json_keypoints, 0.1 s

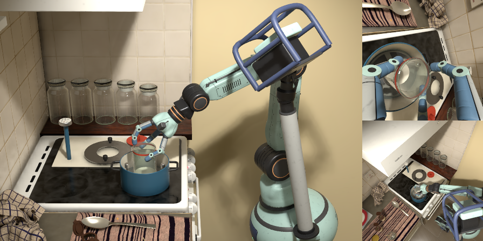R 459 122 1046, 74 19 -65, 52 -76 38, 70, tips 0 -53 146, 22 13 143, -43 25 147. Base. Camera 330 1654 1898, -1 -90 -44, -100 0 0
{"arm": {"points": [370.0, 99.4, 1123.9, 435.4, 156.0, 1029.4, 482.2, 87.6, 1063.3], "thumb": [0.0, -53.2, 146.5], "index": [22.4, 12.6, 143.0], "middle": [-42.8, 25.0, 146.8]}, "base": [0.0, 0.0, 0.000]}

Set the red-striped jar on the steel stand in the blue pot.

{"arm": {"points": [370.1, 100.4, 1123.0, 439.3, 151.3, 1031.3, 478.3, 94.3, 1059.4], "thumb": [0.0, -49.7, 146.5], "index": [21.8, 12.7, 143.0], "middle": [-37.8, 20.5, 146.8]}, "base": [-0.2, 0.0, 0.000]}
